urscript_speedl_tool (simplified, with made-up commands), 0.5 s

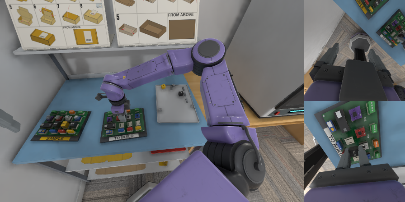R -146 492 334, 1 100 0, -1 0 100, 27. L -397 262 119, 0 100 0, 82 0 58, 94. Base. Head -35 48. Camera 571, 0 74 67, 100 0 0

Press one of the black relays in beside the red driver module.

right: speedl(in_tool([0.013, -0.007, 0.026, 0.00, 0.00, -0.14]), a=5)
right: rq_move(255)
left: speedl(in_tool([0.000, 0.000, 0.000, 0.00, 0.00, 0.00]), a=5)
left: rq_move(0)
set_base([0.000, 0.000, 0.000])
set_head([0.00, 0.00])
